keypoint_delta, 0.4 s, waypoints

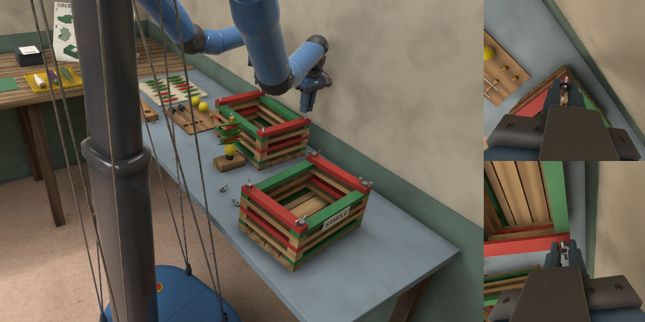R 273 650 1361, 0 100 0, 79 0 62, 17. L 117 649 1582, 5 98 19, 97 -1 -24, 17. Base. Camera 843, 4 55 84, 100 -7 0

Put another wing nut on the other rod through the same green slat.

R498501503514501512487501491 L500499499484501504517501496 B500500500
